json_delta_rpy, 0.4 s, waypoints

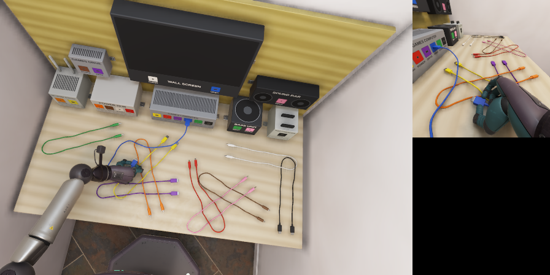R 548 138 -1, 55 -15 -82, -25 -97 1, 6, tips 19 32 106, 18 63 106, 6 44 63, -10 41 57, -21 41 51. Base. Camera 314 -78 1158, 33 -6 -94, 12 -99 11

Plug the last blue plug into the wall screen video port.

{"arm": {"position": {"x": 1.4, "y": 1.2, "z": 49.0}, "rotation": {"roll": 0.6, "pitch": -0.3, "yaw": 0.8}, "grip": 0.00, "thumb": {"thumb_x": 1.2, "thumb_y": 16.9, "thumb_z": -10.1}, "index": {"index_x": 3.4, "index_y": -16.4, "index_z": -8.0}, "middle": {"middle_x": 0.0, "middle_y": 0.4, "middle_z": -0.1}, "ring": {"ring_x": -1.0, "ring_y": 2.1, "ring_z": -1.3}, "little": {"little_x": 0.2, "little_y": 0.6, "little_z": -0.2}}, "base": {"forward": 0.0, "left": -0.2, "turn_left": 0.0}}
